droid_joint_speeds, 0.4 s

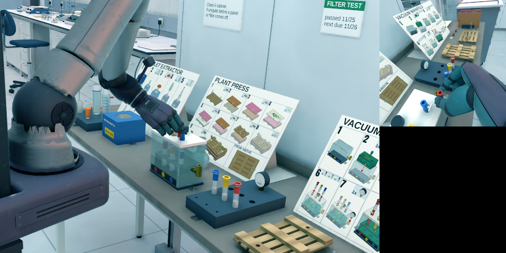R joints -2 41 37 112 97 -79 24, 523 67 967, 67 -13 -73, -19 -98 0, 1, tips 15 36 124, 17 58 125, 7 45 63, -10 43 57, -22 42 51. Torso joints 700. Base. Camera -375 -707 1340, 74 61 -29, 65 -76 7

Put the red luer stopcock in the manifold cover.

[-0.34, 0.22, 0.03, -0.63, 0.10, -0.28, -0.30, 1.00, 0.000, -0.008, 0.003, -0.004, 0.010, 0.002, 0.000, -0.002, 0.006, 0.000, 0.000, 0.002, 0.001, -0.001, 0.003, 0.000, 0.000, 0.000, 0.000]
